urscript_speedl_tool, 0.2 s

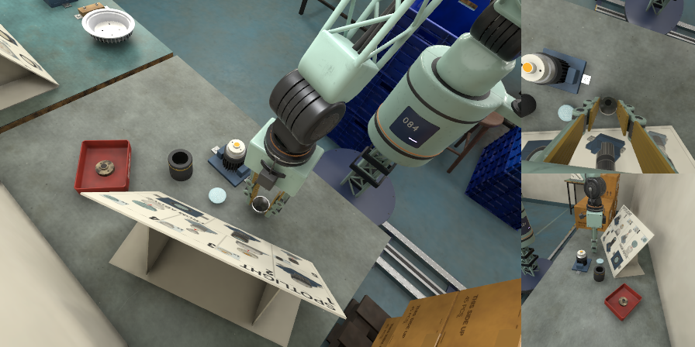R 125 631 303, 0 100 0, 84 0 -54, 44. Base. Camera 678, 16 84 51, 98 -19 0

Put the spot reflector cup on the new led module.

speedl(in_tool([0.000, 0.000, 0.000, 0.00, 0.00, 0.00]), a=5)
rq_move(206)
set_base([0.000, 0.000, 0.00])
